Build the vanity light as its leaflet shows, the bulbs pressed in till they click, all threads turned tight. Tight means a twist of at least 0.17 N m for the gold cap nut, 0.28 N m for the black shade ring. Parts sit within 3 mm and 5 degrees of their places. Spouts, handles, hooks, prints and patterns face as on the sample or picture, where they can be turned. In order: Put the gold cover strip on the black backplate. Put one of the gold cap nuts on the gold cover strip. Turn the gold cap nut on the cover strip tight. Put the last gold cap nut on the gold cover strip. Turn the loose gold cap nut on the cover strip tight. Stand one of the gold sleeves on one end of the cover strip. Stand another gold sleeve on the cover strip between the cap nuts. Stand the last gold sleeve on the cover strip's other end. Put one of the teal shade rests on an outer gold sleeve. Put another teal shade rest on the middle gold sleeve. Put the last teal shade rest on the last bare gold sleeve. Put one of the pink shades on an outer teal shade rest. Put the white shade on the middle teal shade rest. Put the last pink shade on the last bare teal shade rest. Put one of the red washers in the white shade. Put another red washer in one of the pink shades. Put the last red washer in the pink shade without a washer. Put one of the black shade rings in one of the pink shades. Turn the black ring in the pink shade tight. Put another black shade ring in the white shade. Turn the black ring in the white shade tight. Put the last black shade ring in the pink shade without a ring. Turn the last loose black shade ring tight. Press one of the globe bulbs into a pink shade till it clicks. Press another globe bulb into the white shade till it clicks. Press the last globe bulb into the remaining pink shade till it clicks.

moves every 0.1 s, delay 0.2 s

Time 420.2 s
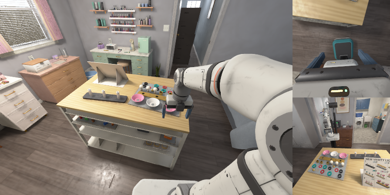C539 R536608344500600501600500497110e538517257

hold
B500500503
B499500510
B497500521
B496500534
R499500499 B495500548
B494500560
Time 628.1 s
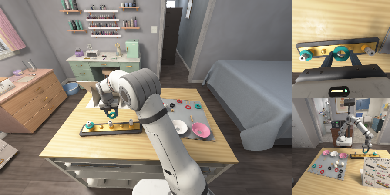C539 R438641374501600500600499507052e493543312

hold
hold
hold
R501502492
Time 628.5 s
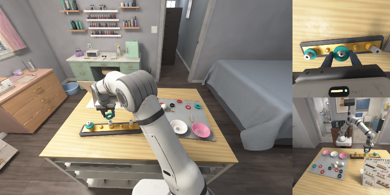C539 R436641373500600500600500507052e493544312

R501507485
R501512485
R500517491
R500519496
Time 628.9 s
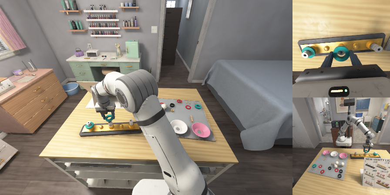C539 R436644369500600500600500507052e493542310

R500520498
R500519500
R500518500
R501514500
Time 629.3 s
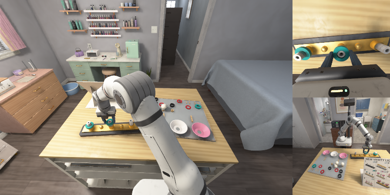C539 R436651368500600500600500507052e491544311

R501508500
R500503500
hold
hold
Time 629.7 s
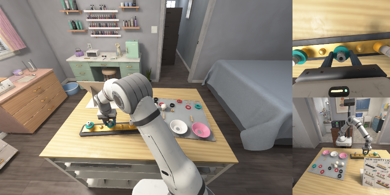C539 R436656368500600500600500507052e490546313

R500500500500500500512
hold
hold
hold
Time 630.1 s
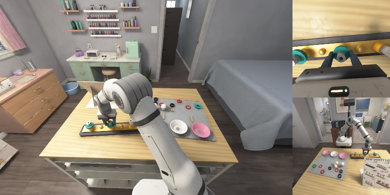C539 R436657368500600500600500507056e489546313

R500499500
R500489500
R500478500
R500473500
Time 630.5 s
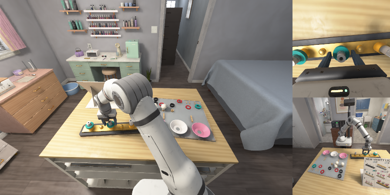C539 R436656368500600500600500507063e489546313

R502476500
R514483505
R529489510500500500504
R542494514
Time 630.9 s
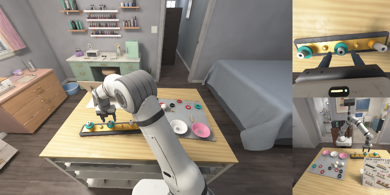C539 R438645369500600500600500507063e494542310

R549498515
R552499516
R553499516
R552500517
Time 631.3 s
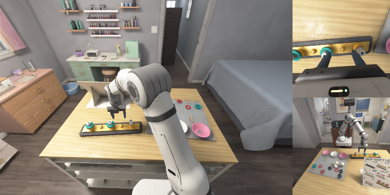C539 R458644375500600500600500507067e504537311

R552500516
R552499517
R552499516
R552500517
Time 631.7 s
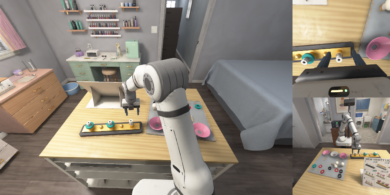C539 R477644381500600500600500507067e512535312

R552500517
R552500516
R552500516
R552500517
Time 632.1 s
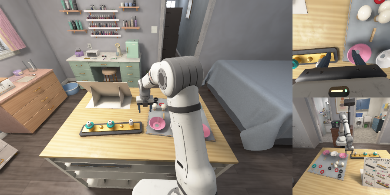C539 R502644390500600500600500507067e523534315

R552500517
R552499517
R551500516
R552500516
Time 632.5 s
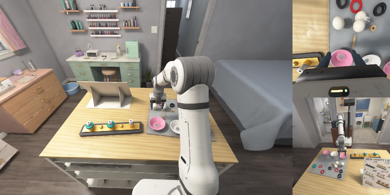C539 R521644396500600500600500507067e530535318

R552500517
R552500517
R552500517500500500500
R552500516
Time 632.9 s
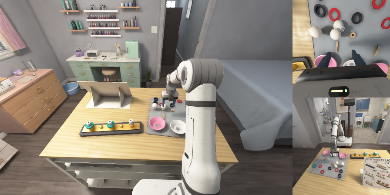C539 R544644403500600500600500507067e540538322

R552500517
R552500517
R552500517
R552501517
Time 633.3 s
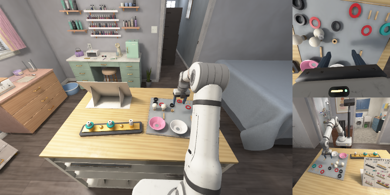C539 R566644411500600500600500507067e550543328

R551503516
R551507516
R550512516
R548518516
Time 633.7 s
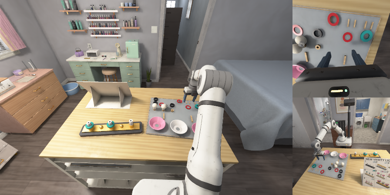C539 R590645419500600500600500507067e564555336

R546523515
R539524512
R531522510
R519515507
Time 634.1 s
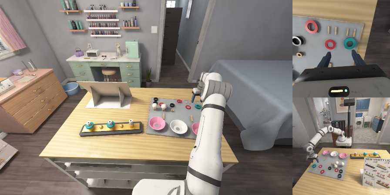C539 R608653424500600500600500507067e572567341

R510508503
R504502501
hold
R500500500
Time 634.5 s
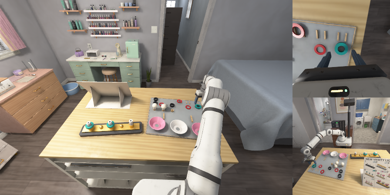C539 R615658427500600500600500507067e578578344

hold
R499500500
R499508500
R499516499
R499520499
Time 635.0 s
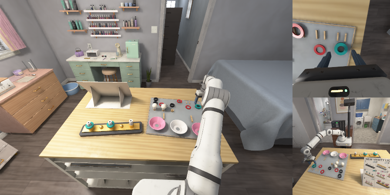C539 R615659427500600500600500507067e578578345

R499518500500501500500
R499513500
R500508500500500500500
hold
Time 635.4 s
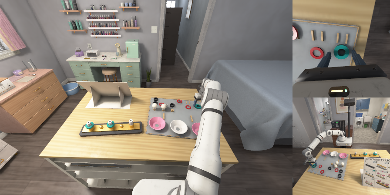C539 R615667427500600500600500506067e578581346

hold
R500500500500500500481
hold
hold
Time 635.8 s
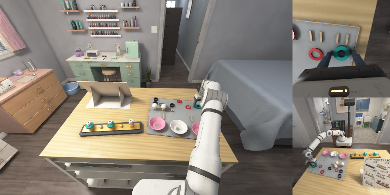C539 R615668427500600500600500507067e578582346

hold
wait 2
R500499499500500500494
hold
hold
